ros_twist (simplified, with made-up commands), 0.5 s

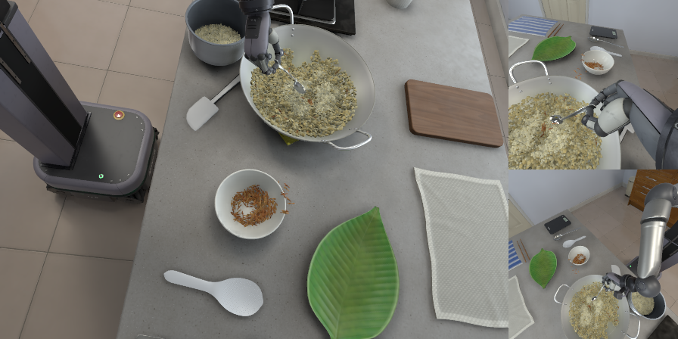R 638 -93 163, 62 -1 -79, -32 -92 -23, 0, tips 16 32 91, 16 42 91, 5 37 53, -8 37 47. Camera 548 -543 682, 11 37 -92, 98 9 15

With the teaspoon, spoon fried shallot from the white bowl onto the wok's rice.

twist: {linear: {x: -0.044, y: -0.118, z: 0.084}, angular: {x: -0.03, y: -0.04, z: -0.40}}
gripper: {position: 0.000}
thumb: {thumb_x: 0.000, thumb_y: 0.000, thumb_z: 0.000}
index: {index_x: 0.000, index_y: 0.000, index_z: 0.000}
middle: {middle_x: 0.000, middle_y: 0.000, middle_z: 0.000}
ring: {ring_x: 0.000, ring_y: 0.000, ring_z: 0.000}
